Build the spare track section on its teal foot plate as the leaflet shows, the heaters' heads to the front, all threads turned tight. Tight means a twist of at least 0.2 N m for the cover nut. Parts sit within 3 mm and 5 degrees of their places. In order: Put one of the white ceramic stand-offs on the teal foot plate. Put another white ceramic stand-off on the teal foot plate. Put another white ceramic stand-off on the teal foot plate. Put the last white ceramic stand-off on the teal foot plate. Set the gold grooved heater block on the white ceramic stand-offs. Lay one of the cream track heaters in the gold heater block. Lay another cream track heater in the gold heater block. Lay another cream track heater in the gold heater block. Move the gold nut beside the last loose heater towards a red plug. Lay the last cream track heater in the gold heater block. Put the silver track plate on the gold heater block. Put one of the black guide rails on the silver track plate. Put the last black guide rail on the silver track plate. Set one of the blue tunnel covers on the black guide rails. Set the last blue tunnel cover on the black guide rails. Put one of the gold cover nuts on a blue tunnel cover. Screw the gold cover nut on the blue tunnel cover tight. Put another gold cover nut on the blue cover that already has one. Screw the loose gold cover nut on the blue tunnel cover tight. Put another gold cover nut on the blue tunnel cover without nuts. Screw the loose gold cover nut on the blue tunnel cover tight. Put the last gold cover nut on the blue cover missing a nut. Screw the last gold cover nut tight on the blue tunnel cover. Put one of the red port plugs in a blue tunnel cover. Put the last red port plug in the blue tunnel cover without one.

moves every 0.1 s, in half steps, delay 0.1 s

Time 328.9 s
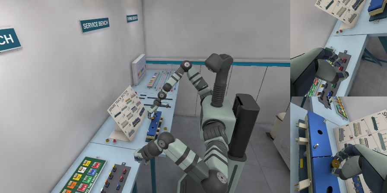C528 R505687505501600499404500472016t509525603i520554605m506554604r491535547e575595542 L486670389499600500575501434024t513479604i519443605m505443605r492466555e554638336

R501498496500578500500t509525490i497488496m499489495
R499498497500578500500t510525490i498488496
R499498497500568500500t511525490
R499498497500554500500t513525490
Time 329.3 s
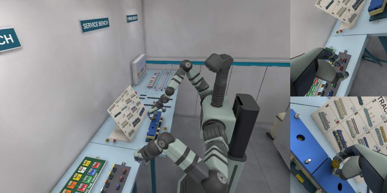C528 R505687505500600499404500526015t506525603i520552605m505554604r491536547e570590524 L486670388499600500575501434024t513479604i519443605m505443605r492466555e554638336

R499498497500534500500
Rt516526489m499488495
R501498498
hold
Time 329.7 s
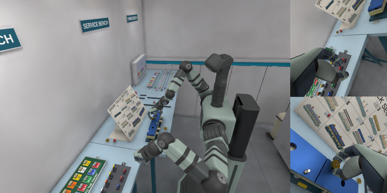C528 R505687505500600500408500540015t505525603i520552605m504554604r491536547e568589519 L486670389499600500575501434024t513479604i519443605m505443605r492466555e554638336

Rt514523492i498491497m500490496
Rt507510498i499496499m500496499
Rt500499500i500500499m501500500
Ri500501500m500501500
Rt501500500
Rt502500500i500501501m499501500
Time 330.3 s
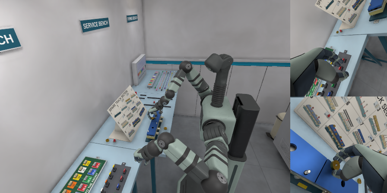C528 R504687505500600500408500540019t503523603i520553605m505555605r491536547e568589519 L486670388499600500575501434024t513479604i519443605m505443605r492466555e554638336

Rt502499500i500502500m500502500
Rt504494500i500506500m500506500r500499502
Rt507492501i500508500m500508500r500499504
Rt508493501m501505500r500499504
Rt505498501i500504500r500499505
